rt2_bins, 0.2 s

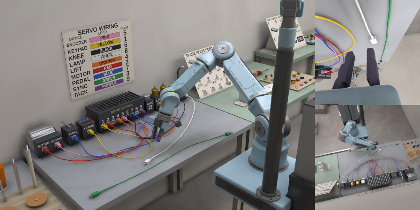R 475 259 888, -1 43 -90, -100 -5 -1, 25. Base. Camera -606 1180 1705, 69 -59 -41, -66 -75 -3

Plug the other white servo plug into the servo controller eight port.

0 116 152 119 127 128 141 167 128 128 128
